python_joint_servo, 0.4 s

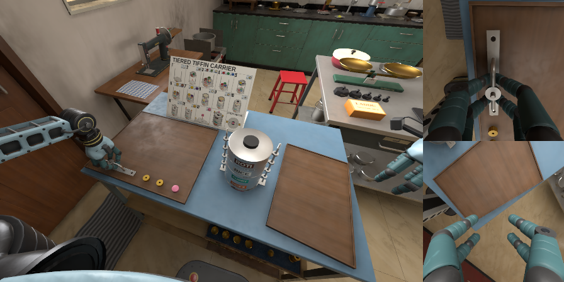R joints 104 74 -92 106 -83 100 -104, 439 -351 232, 0 0 -100, 74 -67 0, 48, tips 19 -32 131, 19 32 131, -19 33 131, -19 -32 131. L joints 81 93 -101 101 -93 71 4, 371 499 43, 0 0 -100, 100 -7 0, 0, tips 19 5 131, 19 -7 131, -19 -6 132, -19 6 131. Torso joints 664. Base. Head 16 48. Camera 129 22 583, 64 18 -75, 27 -96 0
right.servo_j([1.823, 1.286, -1.611, 1.856, -1.445, 1.743, -1.823])
right.gripper.move(0.048)
right.move_thumb(0.019, -0.032, 0.131)
right.move_index(0.019, 0.032, 0.131)
right.move_middle(-0.019, 0.033, 0.131)
right.move_ring(-0.019, -0.032, 0.131)
left.servo_j([1.416, 1.627, -1.756, 1.763, -1.631, 1.234, 0.077])
left.gripper.move(0.000)
left.move_thumb(0.019, 0.005, 0.131)
left.move_index(0.019, -0.007, 0.131)
left.move_middle(-0.019, -0.006, 0.132)
left.move_ring(-0.019, 0.006, 0.131)
torso.move(0.664)
base.move(0.000, 0.000, 0.000)
head.move(0.276, 0.839)

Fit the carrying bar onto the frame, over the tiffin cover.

right.servo_j([1.822, 1.286, -1.612, 1.855, -1.445, 1.742, -1.824])
right.gripper.move(0.049)
right.move_thumb(0.019, -0.033, 0.131)
right.move_ring(-0.019, -0.033, 0.131)
left.servo_j([1.479, 1.641, -1.638, 1.886, -1.617, 1.415, 0.171])
left.move_thumb(0.019, -0.004, 0.127)
left.move_index(0.019, 0.008, 0.124)
left.move_middle(-0.019, 0.010, 0.123)
left.move_ring(-0.019, -0.010, 0.123)
base.move(0.000, 0.000, 0.001)
